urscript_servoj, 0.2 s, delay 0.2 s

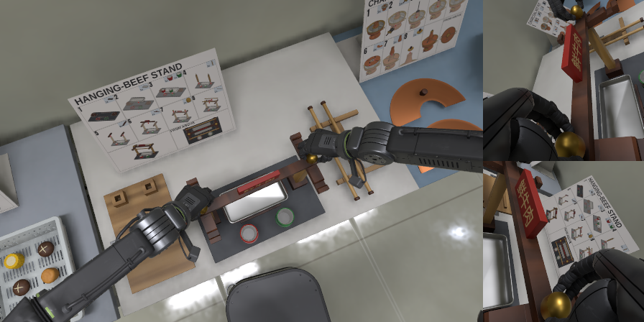R joints 116 41 -141 107 100 -18 2, 517 -139 267, 0 -1 -100, 61 79 -1, 21, tips 12 22 104, 20 57 105, 6 55 105, -9 35 47, -18 35 43. L joints 108 57 -126 121 74 -33 21, 462 159 267, -1 2 -100, -66 75 2, 22, tips 13 -22 104, 20 -56 105, 5 -56 105, -9 -35 48, -18 -36 43. Torso joints 843. Base. Camera 329 95 1047, 27 -7 -96, -25 -97 0
servoj([2.0284, 0.7120, -2.4531, 1.8651, 1.7461, -0.3078, 0.0414]) # right
rq_move(187) # right
set_thumb([0.012, 0.022, 0.104]) # right
set_index([0.020, 0.057, 0.105]) # right
set_middle([0.006, 0.055, 0.105]) # right
set_ring([-0.009, 0.035, 0.047]) # right
set_little([-0.018, 0.035, 0.043]) # right
servoj([1.8765, 1.0013, -2.2034, 2.1066, 1.2840, -0.5691, 0.3718]) # left
rq_move(186) # left
set_thumb([0.013, -0.022, 0.104]) # left
set_index([0.020, -0.056, 0.105]) # left
set_middle([0.005, -0.056, 0.105]) # left
set_ring([-0.009, -0.035, 0.048]) # left
set_little([-0.018, -0.036, 0.043]) # left
set_torso([0.843])
set_base([0.000, 0.000, 0.0000])

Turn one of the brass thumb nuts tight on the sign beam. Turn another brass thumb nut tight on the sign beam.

servoj([1.9311, 0.7620, -2.2809, 2.0239, 0.9138, -0.6876, 1.2331]) # right
rq_move(234) # right
set_thumb([0.016, 0.040, 0.098]) # right
set_index([0.018, 0.049, 0.103]) # right
set_middle([0.005, 0.047, 0.102]) # right
set_ring([-0.008, 0.036, 0.047]) # right
set_little([-0.018, 0.035, 0.042]) # right
servoj([1.7250, 0.9688, -2.0177, 1.8607, 2.0684, -0.7502, -0.8688]) # left
rq_move(232) # left
set_thumb([0.014, -0.043, 0.097]) # left
set_index([0.018, -0.046, 0.102]) # left
set_middle([0.005, -0.046, 0.101]) # left
set_ring([-0.009, -0.036, 0.047]) # left
set_base([0.000, 0.000, -0.0003])
